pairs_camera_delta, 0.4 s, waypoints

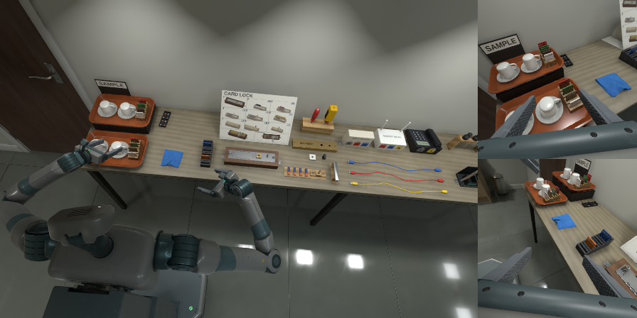R -151 105 1394, -64 -9 76, 60 -68 42, 118. L -655 -70 1428, 27 -33 90, 92 38 -14, 100. Base. Camera 1427, 6 -49 -87

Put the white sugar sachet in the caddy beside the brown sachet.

R: position x=-1 y=-2 z=-2 rotation rx=+0.0 ry=-0.3 rz=-0.3 | L: position x=-16 y=-1 z=-18 rotation rx=-1.3 ry=+2.0 rz=+3.4 | base forward=+0 left=+0 turn_left=+0.0
